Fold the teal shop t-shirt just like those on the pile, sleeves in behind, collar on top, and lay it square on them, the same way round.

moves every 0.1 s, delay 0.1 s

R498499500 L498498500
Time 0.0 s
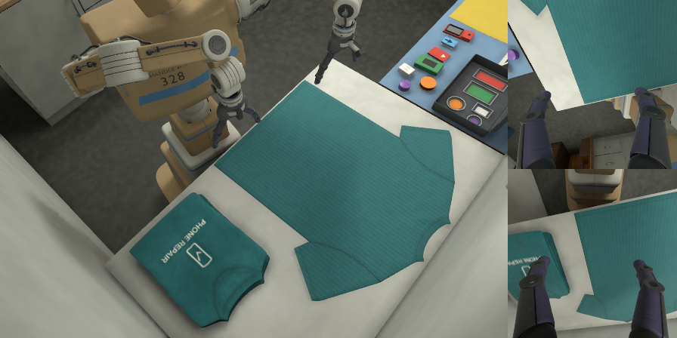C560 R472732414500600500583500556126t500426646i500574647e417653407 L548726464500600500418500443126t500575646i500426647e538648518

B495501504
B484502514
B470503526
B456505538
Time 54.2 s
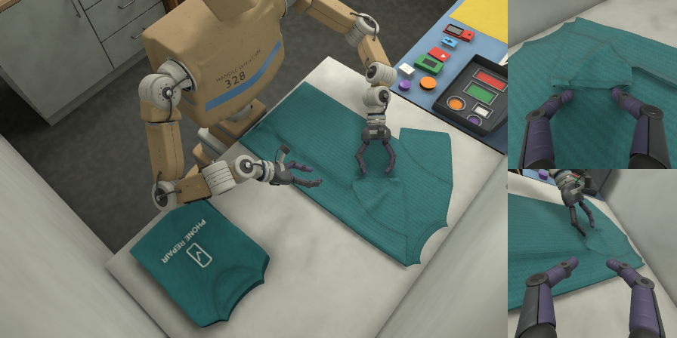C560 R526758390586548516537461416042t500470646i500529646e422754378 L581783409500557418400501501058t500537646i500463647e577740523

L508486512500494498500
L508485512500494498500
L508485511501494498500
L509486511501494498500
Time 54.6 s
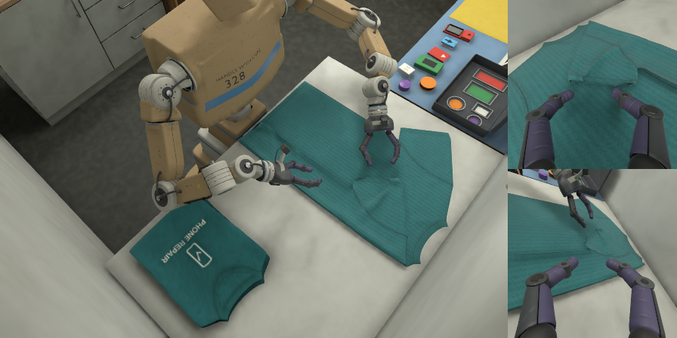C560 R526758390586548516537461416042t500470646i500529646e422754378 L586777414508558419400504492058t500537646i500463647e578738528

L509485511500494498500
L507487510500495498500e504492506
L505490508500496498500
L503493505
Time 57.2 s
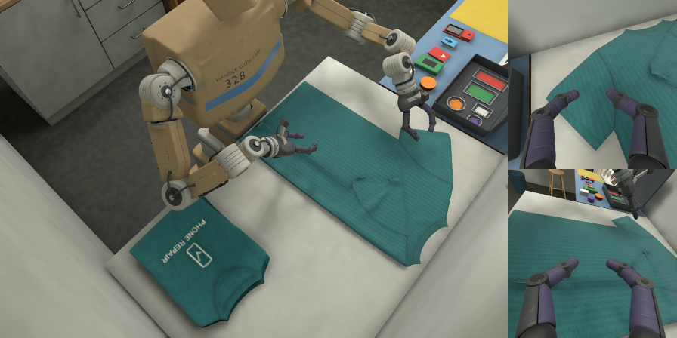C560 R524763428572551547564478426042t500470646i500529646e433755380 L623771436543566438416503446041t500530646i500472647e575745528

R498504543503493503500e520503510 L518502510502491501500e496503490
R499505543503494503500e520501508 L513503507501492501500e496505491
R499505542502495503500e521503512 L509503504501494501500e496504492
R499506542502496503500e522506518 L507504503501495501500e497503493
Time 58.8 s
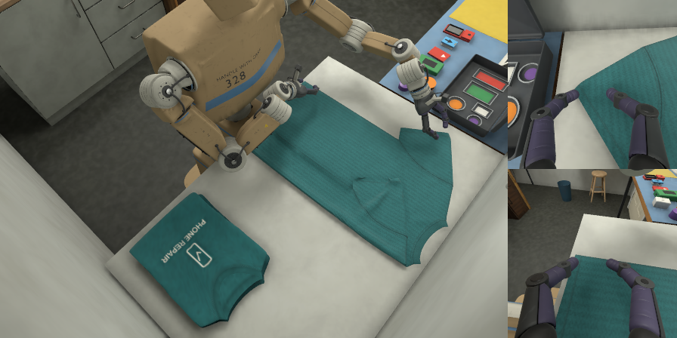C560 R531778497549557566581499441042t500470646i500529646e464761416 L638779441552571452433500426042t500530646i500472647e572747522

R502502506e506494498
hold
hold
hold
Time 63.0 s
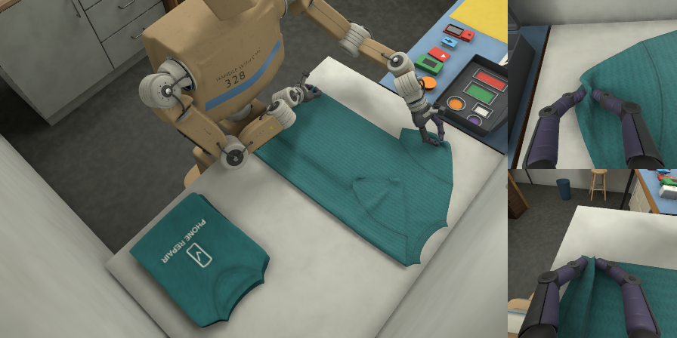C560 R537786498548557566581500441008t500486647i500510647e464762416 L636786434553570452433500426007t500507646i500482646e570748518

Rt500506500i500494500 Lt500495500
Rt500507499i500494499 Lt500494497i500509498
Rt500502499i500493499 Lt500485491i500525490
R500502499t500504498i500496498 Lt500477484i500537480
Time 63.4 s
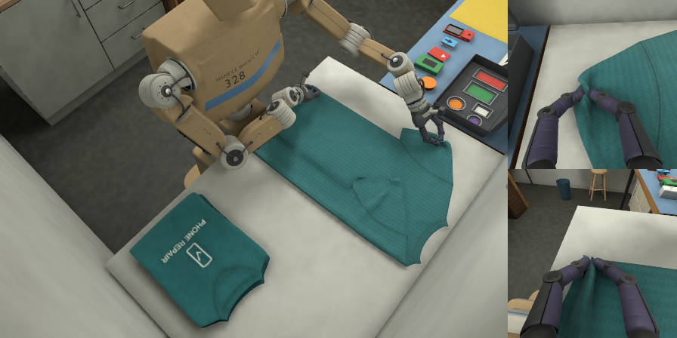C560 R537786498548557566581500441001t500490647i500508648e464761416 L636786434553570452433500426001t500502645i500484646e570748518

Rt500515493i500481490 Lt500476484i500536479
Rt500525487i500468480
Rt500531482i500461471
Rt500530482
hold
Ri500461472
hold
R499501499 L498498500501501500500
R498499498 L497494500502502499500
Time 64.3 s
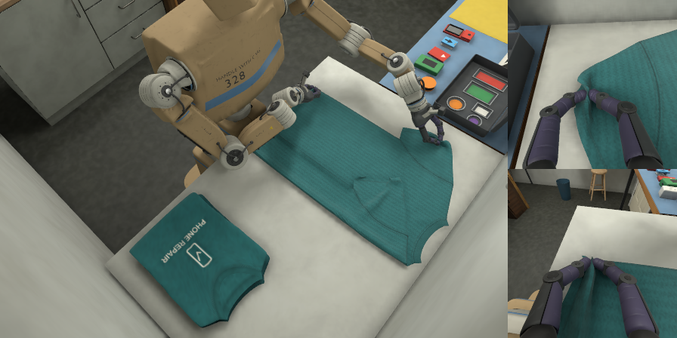C560 R537786498548557566581500441000t500490647i500506647e464761416 L636786434552570452433500426000t500502645i500485645e570748518

R497496498500500500500 L497489499503504497500
R497492497 L496483497503507495500
R496488497 L494479496504509494500
R495487496501500499500 L492475494505510493500e507489500
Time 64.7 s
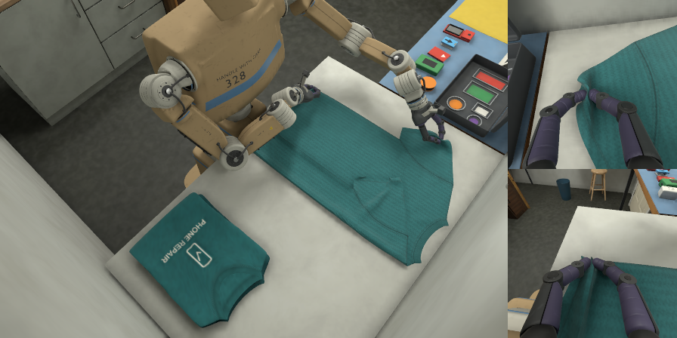C560 R537784497548557566581500441000t500490647i500506647e464761414 L635782433552570451427506432000t500502645i500485645e571746519

R494486495 L491474493506511491500
R494487494 L491474492506512491500
R494487494501499500500 L490475491506512491500
R493488494 L489476490506512491500
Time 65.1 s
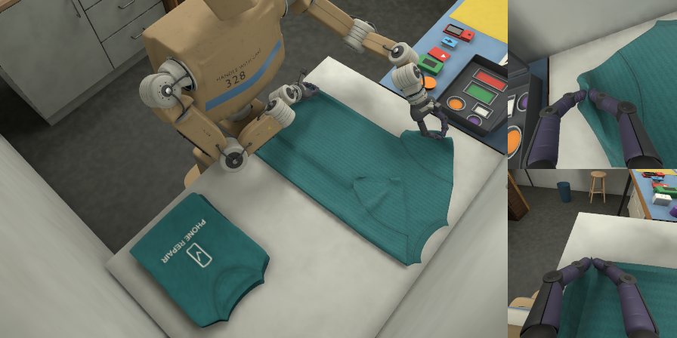C560 R534779495549556567581500441000t500490647i500507647e464760412 L632771430553567448419522446000t500502645i500485645e574742518

R493489493501499499500 L488477489506512491500
R494490493 L488478489506511491500
R493490493 L487478488506512491500
R492490493501499499500 L487478487506512491500
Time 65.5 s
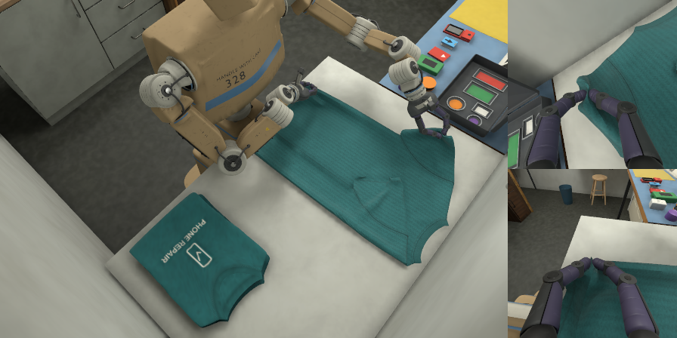C560 R532775492549555568581500442000t500490647i500507647e463759409 L627762425553564444415538463000t500502645i500485645e575738516

R492491493 L486481486505511491500
R492492493 L485480485505511490500
R492493492501499500500e499496488 L485481485506511490500
R492493492 L484483484506511490500
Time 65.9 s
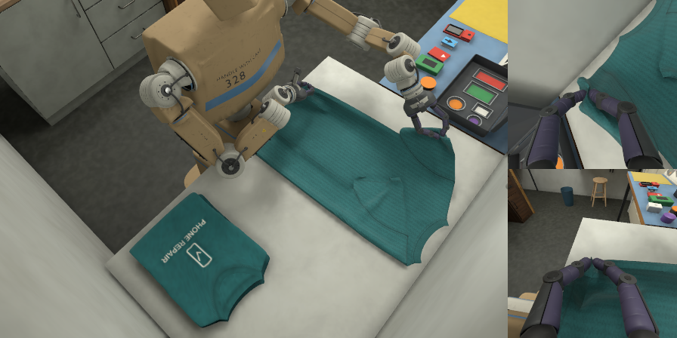C560 R529772489549554569582500442000t500490647i500507647e462759405 L621754419552560440417553481000t500502645i500485645e576735512

R492494491501499499500 L483485482505511490500e502488491
R492495491 L482486481505511490500
R491496491 L482488481505511490500
R491497491501499499500 L481490480505511489500
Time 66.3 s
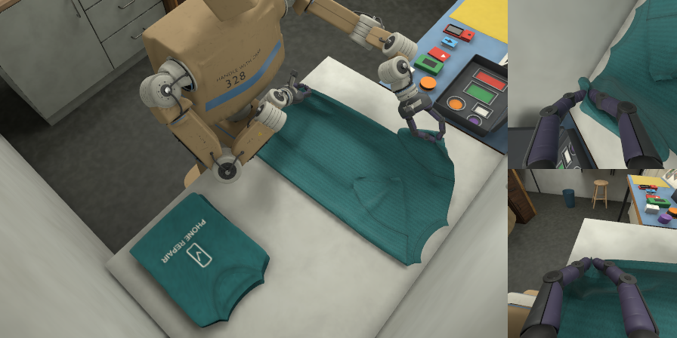C560 R526770485548552570582500443000t500490647i500507647e459758401 L614748411551557436425566499000t500502645i500485645e576730508

R491497491 L479493478505510489500
R491498491 L479497478505510489500
R491500491501500500500 L480501478504510489500
R491501492502499500500 L480504479504510489500
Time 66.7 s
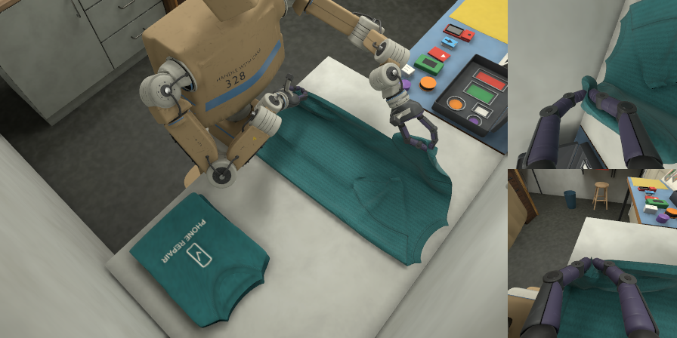C560 R522769481548551571583500444000t500490647i500507647e455759398 L605747402550553432438577515000t500502645i500485645e574729503

R492502492 L480506480504509490500e497494490
R492503492501499499500 L480509480505509490500
R492504492 L482511480505509491500
R492505492501500499500 L483513481505509491500
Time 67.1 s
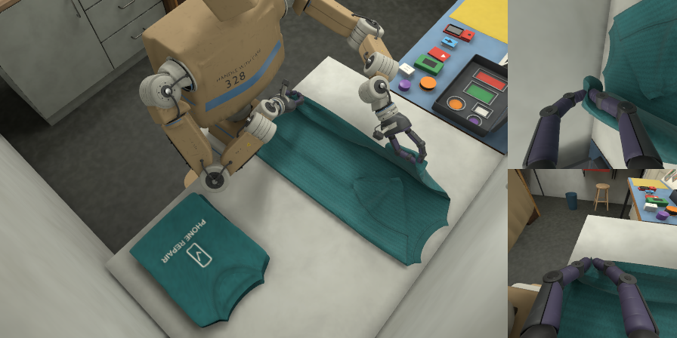C560 R519771477548549573583500445000t500490647i500507647e449761395 L597750393549550429454584528000t500502645i500485645e572727499

R493505493 L483515482505509492500
R493506494501499499500 L483516483505509492500
R494507495 L484516483505509492500
R495508495501499499500 L484517484505509492500
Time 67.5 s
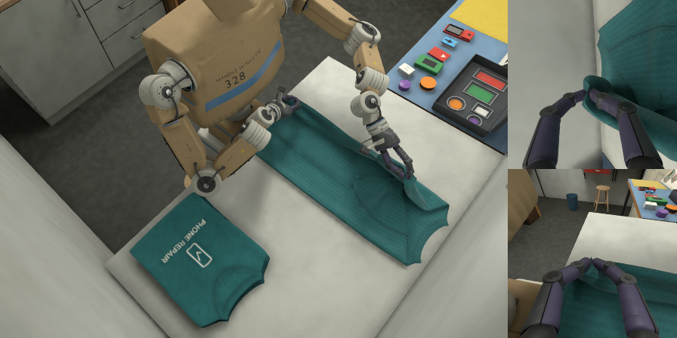C560 R516773474548548574584500445000t500490647i500507647e443763394 L590758385546550426469587539000t500502645i500485645e569727493

R495508495 L485519485505508493500
R496508496501500500500 L486520486504507493500
R497507497501500500500 L488520487503507493500
R497506499 L491517490503506495500
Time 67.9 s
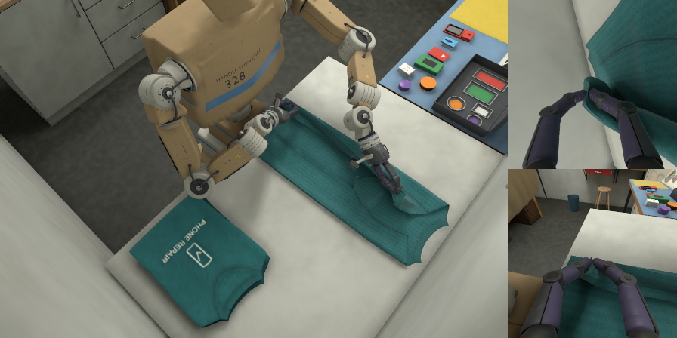C560 R514777472548546575584500446000t500490647i500507647e438765393 L584767378543550424484586548000t500502645i500485645e563728488

R498505500 L492514493503505496500
R499504500501500499500 L494510496502503497500e492499492
L496506498
L498501500500501499500
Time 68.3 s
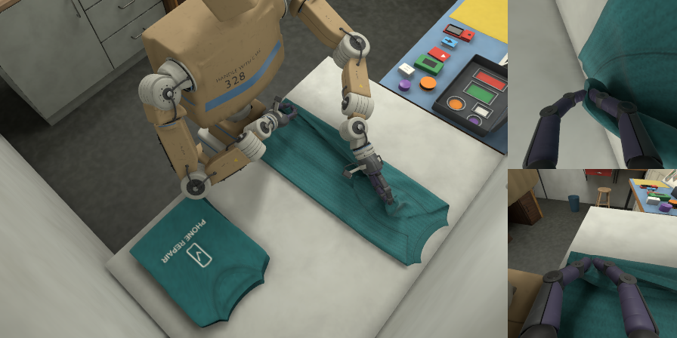C560 R514780472548545575584500446000t500490647i500507647e436765394 L581773374541550424492585552000t500502645i500486645e560728485

hold
hold
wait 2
R499499501
R499500502
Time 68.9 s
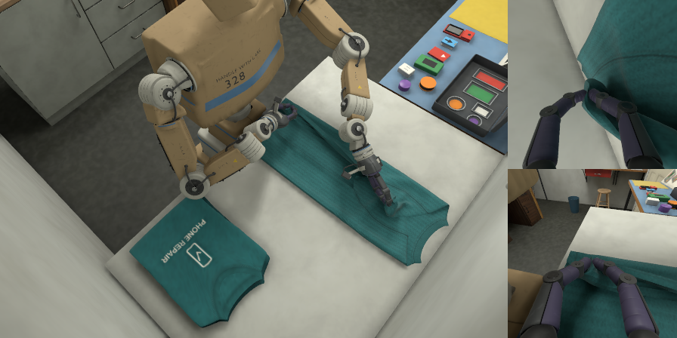C560 R514780471548545575584500446000t500490647i500507647e436765394 L581773374540550423493585552000t500502645i500486645e560728485

hold
R500499501
hold
hold
R499500501 L498501500501501499500
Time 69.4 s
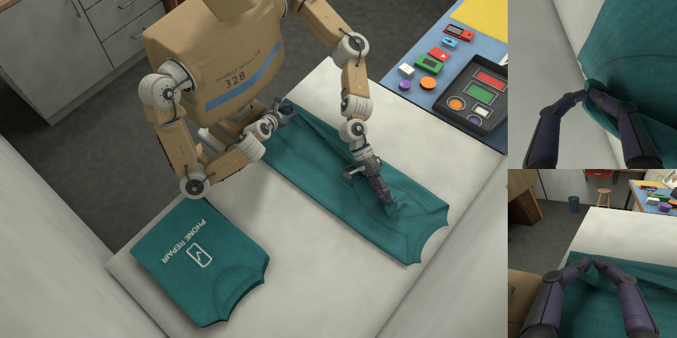C560 R514780472548545575584500446000t500490647i500507647e436766394 L581773374540550423493585552000t500502645i500486645e560728485

R499502501 L496503499502501498500
R499503500501500499500 L495504499503502498500
R499503500502500499500 L495504500504502498500
R499502500502500499500 L496503500503502498500
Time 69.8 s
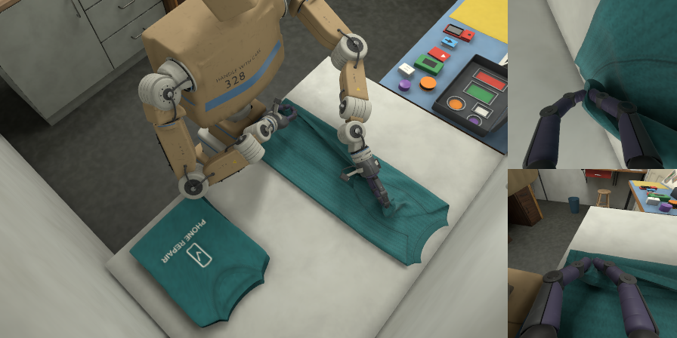C560 R514781471549544576584500446000t500490647i500507647e434766394 L579776373540552425496583555000t500502645i500486645e558728483

R499501500 L497502500502502498500
R499500501 L498501500
hold
hold
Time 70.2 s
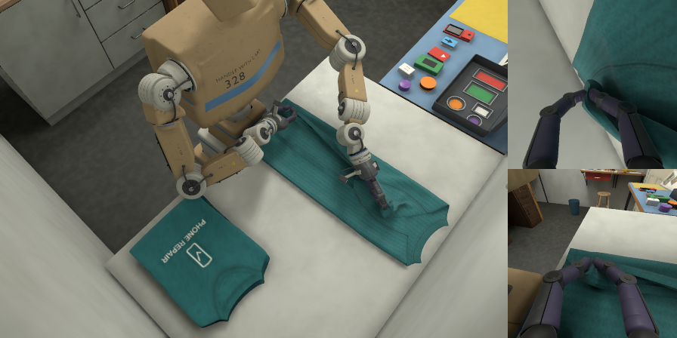C560 R513782471549543576584500446000t500490647i500507647e433767395 L578777373540553425499582557000t500502645i500486645e557728482

hold
hold
hold
L500498502
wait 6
Rt500523487i500468479 Lt500483488i500529484
Rt500504495i500492493 Lt500503497i500510495
Rt500485499i500516499 L499499502t500523501i500491501
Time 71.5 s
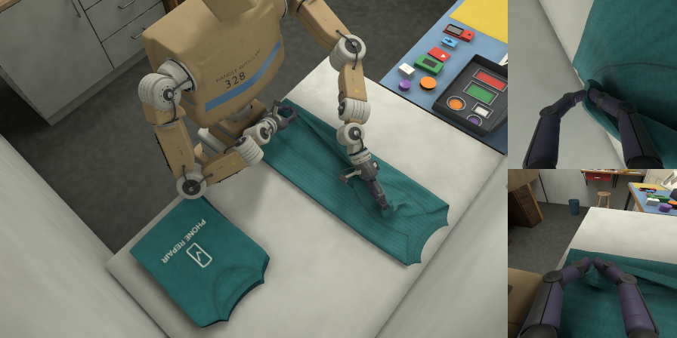C560 R513782471549543576584500446000t500490646i500507647e433767395 L578777373540553425499582557000t500503644i500486644e557728483

Rt500480500i500523500 Lt500525501i500484502
Rt500478501i500526501 Lt500526502i500480503
Rt500490500i500515501 Lt500511501i500489502
Rt500498500i500505500
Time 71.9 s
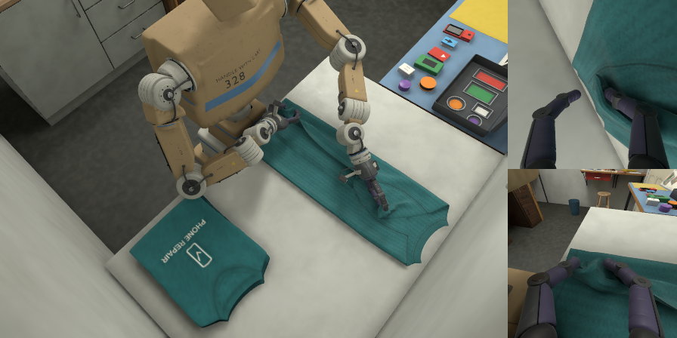C560 R513782471549543576584500446044t500469646i500530646e433767395 L578777373540553425499582557043t500531646i500471646e557728483

Rt500501500 Lt500499500
Rt500504499i500493499 Li500501500
Rt500509498i500485497
R500498501t500511498i500483496 L498497501
R500497501i500489498 L496497499500499501500
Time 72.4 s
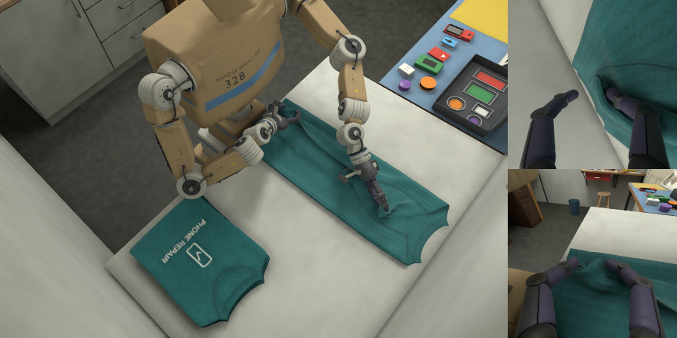C560 R513782471549543576584500446030t500475645i500521645e433767395 L578777373540553425499582557042t500530646i500471647e557728483

R500494500498500501500t500504500i500496500 L493496497499499503500
R500492500t500501501i500501502 L491496496498499504500
R501491500497499501500t500495502i500509503 L489495495497498505500
R502489500496500502500t500489502i500514503 L486493493497497505500
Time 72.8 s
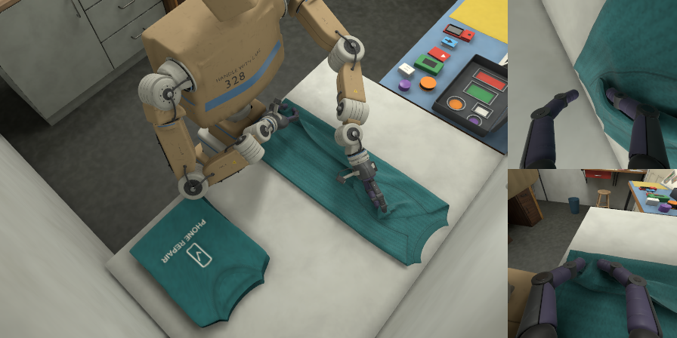C560 R514780471548545575584500446018t500481645i500515644e436765393 L575776371538553425494583556042t500530646i500471647e555728481

R501488500496500502500 L486492493496496507500
R501488500497500502500 L487490495495495509500
R501490501497500502500t500498500 L489489497495494511500
R501492501497500502500 L492488500495492512500
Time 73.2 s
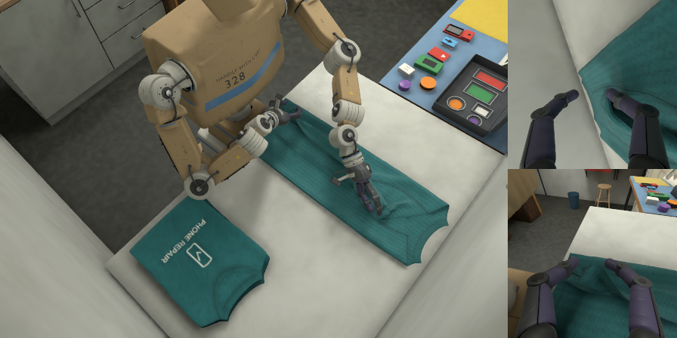C560 R514775470547550573584500446041t500470646i500528647e443761391 L569773368537554424480584550042t500530646i500471647e552729479

R500493500 L494489502495492513500
R501493500498500501500 L495488503494492513500
R501494501498499501500 L496488503494492513500e501499500
R501493501498499501500 L496488503495492513500e500499500
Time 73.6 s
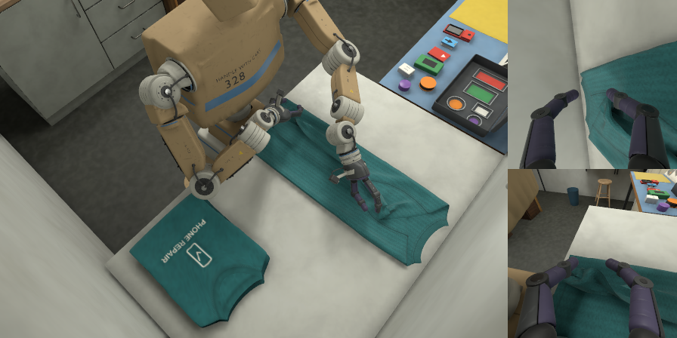C560 R515773470546553571584500446042t500470646i500529647e447758390 L567768369535555424458581540042t500530646i500471647e553730480

R500494500498500501500 L496488503495492513500e498501498
R500493500498500501500 L495488502495492513500
R500494501498500501500 L495489502495493511500
R500495501498500501500 L496491502496494510500
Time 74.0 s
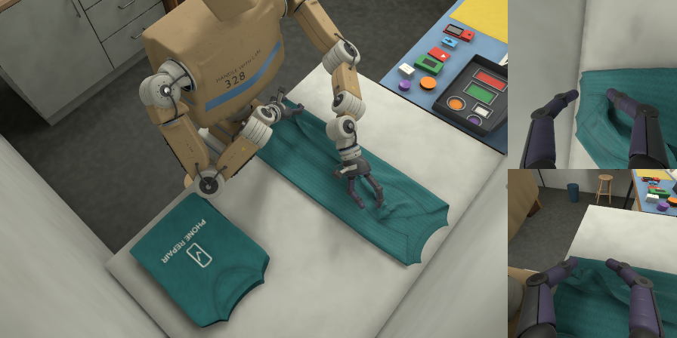C560 R515770470545556570585500447042t500470646i500529647e451756389 L565764369533557425438573528042t500530646i500471647e552731480

R500495501 L498493502497495507500
R500496501499500501500e505492495 L498494502498497505500
Re503493495 L498495502498498503500
hold
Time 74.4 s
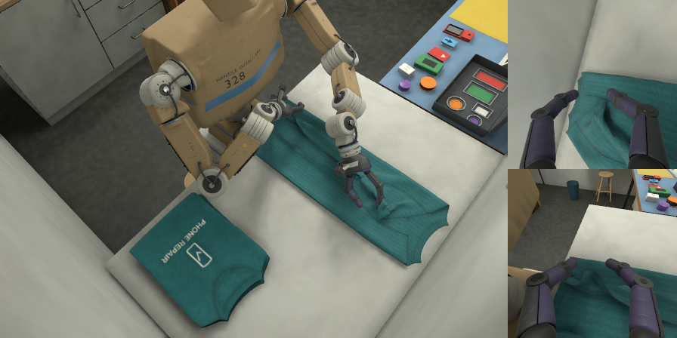C560 R515769470544557569584500447042t500470646i500529647e453753388 L564761369532558425429567522042t500530646i500471647e552732480

hold
R500499502t500501500i500499500 L503500506499500503500t500502500i500498500
R501499503499500500500 L506501511498499506500t500508500i500492500
R502500504 L510502517497498509500
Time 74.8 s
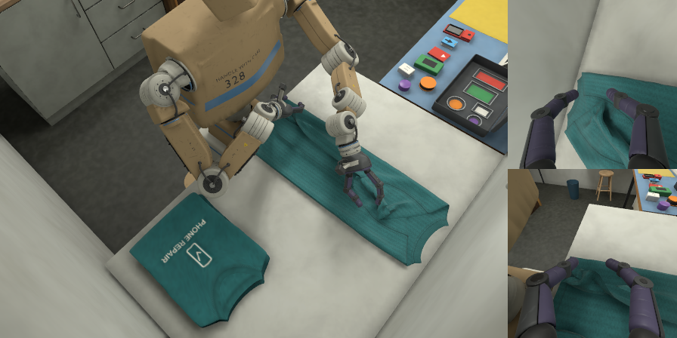C560 R515769470544558569585500447041t500471646i500528647e453753388 L565762371530558424427565520044t500531646i500470647e553733482

R502500505499500501500 L514502520496498511500
R502500505498500501500 L515504522496498513500
R502500505 L514503522496498513500
R502501505498500501500 L515503523496498513500
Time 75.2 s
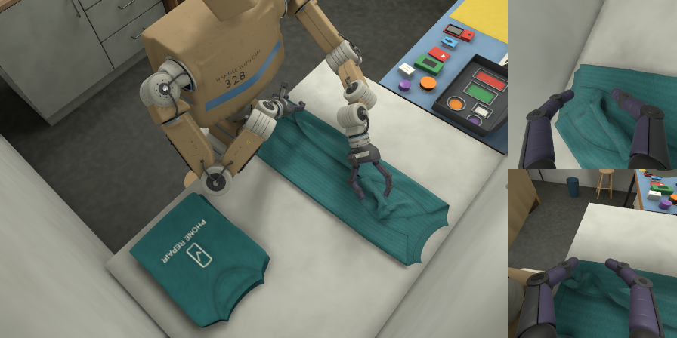C560 R517770472543560568584500447040t500471646i500528647e456752389 L571764379523559422416552514057t500537646i500463647e558740490

R502501505 L515504522496497513500e509509518
R502501505499500501500 L515504521496497513500
R502502505498500501500 L515505521497498513500
R502504505498500501500 L515507520498498513500
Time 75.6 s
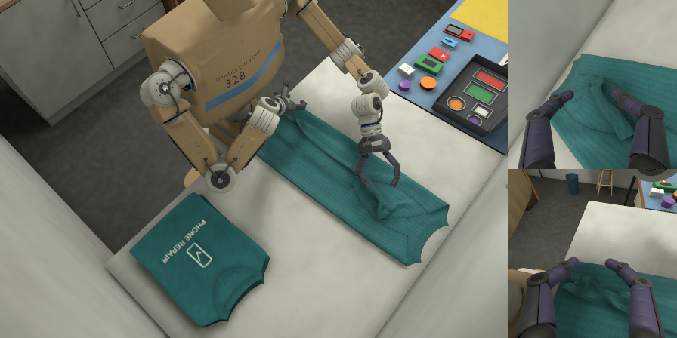C560 R518771473542562567585500447040t500471646i500528647e459751391 L578766388514558420407535509058t500538646i500463647e562745498

R502505506498500501500 L515508519499497513500
R502505506497500501500 L515508519499497513500
R503505505497500501500 L515508519499497514500
R503507505498500501500 L515510518499497514500
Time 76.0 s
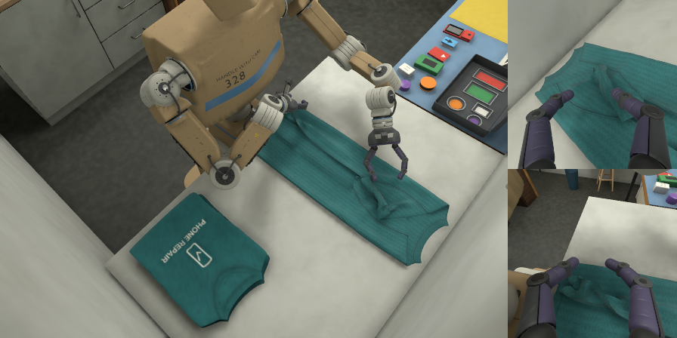C560 R519774476541565564585500447040t500471646i500528647e462751394 L585770396506559419401516504058t500538646i500463647e564746503

R502508505498500501500 L514512516499497512500
R500511503 L508516511500498508500
R498514500 L502520504500499504500
R494513496 L494519496
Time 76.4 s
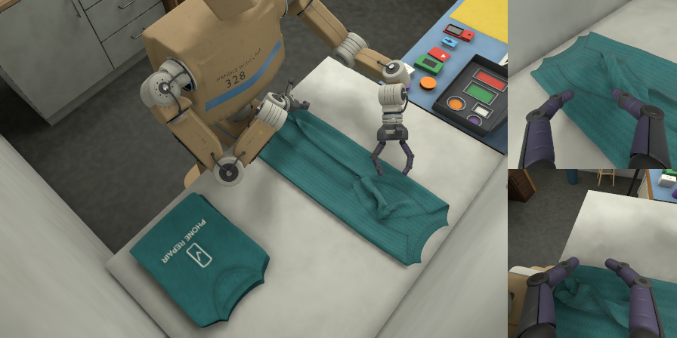C560 R521778477540567563585500447040t500471646i500528647e461753396 L591777401500559419400500500058t500538646i500463647e565747505

R490511492 L487514490
R486507490 L483507486
R484504488 L481503483
R484502487 L480500483
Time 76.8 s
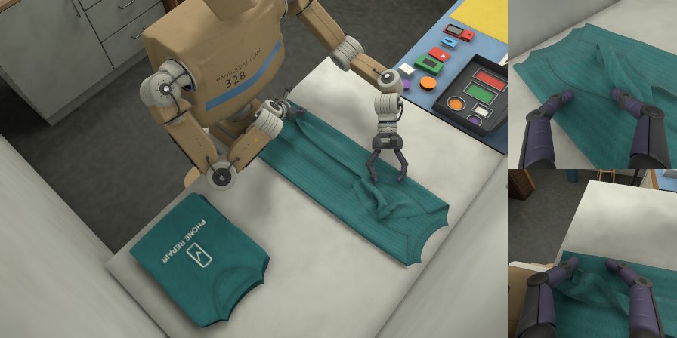C560 R516783474540567563585500447040t500471646i500528647e454756392 L585783396500559419400500500058t500538646i500463647e561749502

R484501488 L480499483
R483501488 L480499482
R482500489 L480498483
R483499489 L480498483
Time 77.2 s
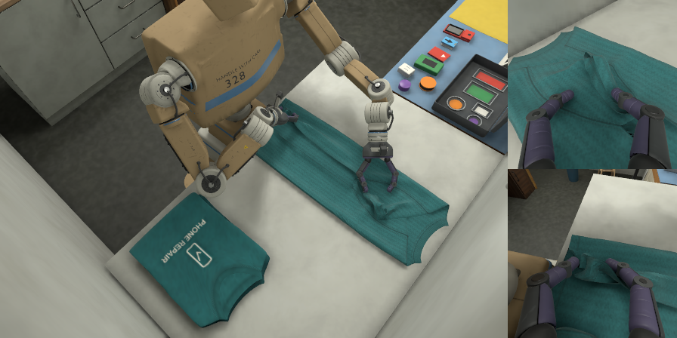C560 R509784468540566563585500447040t500471646i500528647e447757388 L577783389500559419400500500058t500538646i500463647e556749497

R483500489 L480498483
R484500489500499499500 L481498483
R484498489501498497500 L481498483
R484498488501498496500 L480497483e493492486
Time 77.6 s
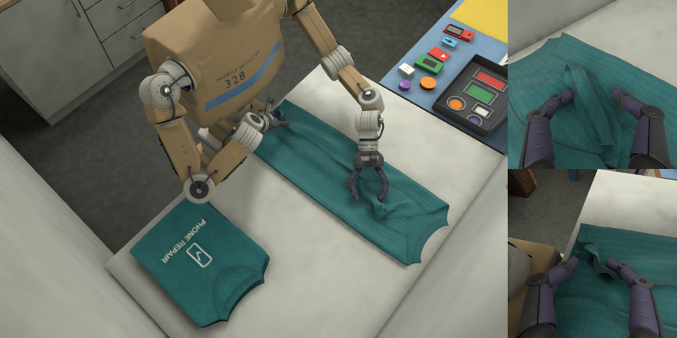C560 R502784463541566563585498447040t500471646i500528647e437757384 L568783381500559419400500500058t500538646i500463647e551748491

R483498488502498496500 L480496484
R485495488502498495500 L481493486
R488491488502497494500 L480489489
R492486488503497493500 L482484496
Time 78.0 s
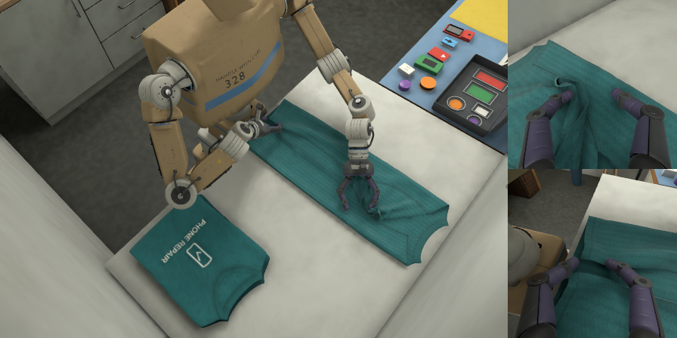C560 R495783458543561566586493450040t500471646i500528647e424756380 L560781374500559419400500500058t500538646i500463647e548746486

R495482490503498493500 L484480501
R496480491503498493500 L484477503
R497481491502498493500 L486478504
R498484493502498493500 L489481503
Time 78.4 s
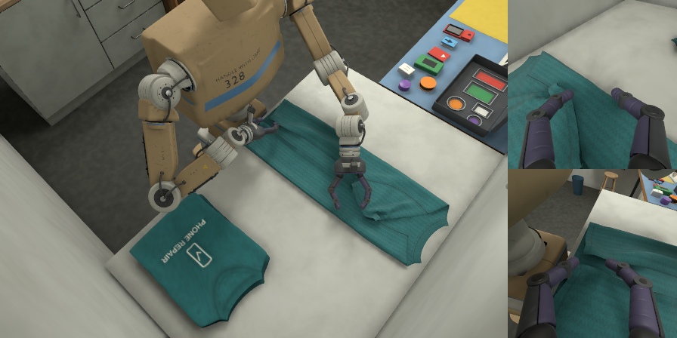C560 R493775453547554570587486452040t500471646i500528647e416752376 L553773374500559419400500500058t500538646i500463647e546747486

R498488496502499495500 L492486503
R499493498 L495492502
hold
hold
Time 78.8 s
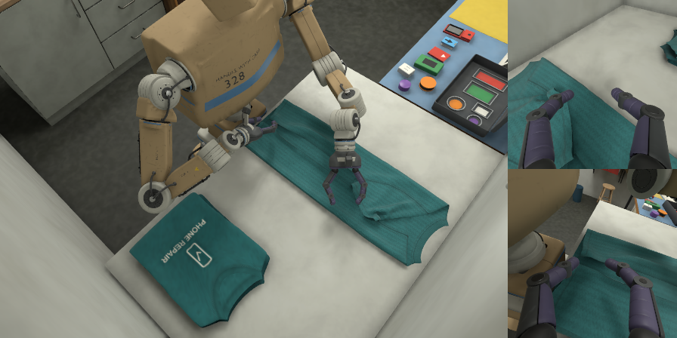C560 R492771451549550571586482453040t500471646i500528647e413750375 L550769374500559419400500500058t500538646i500463647e545747486

L500498502
hold
hold
B498500500
B490500500
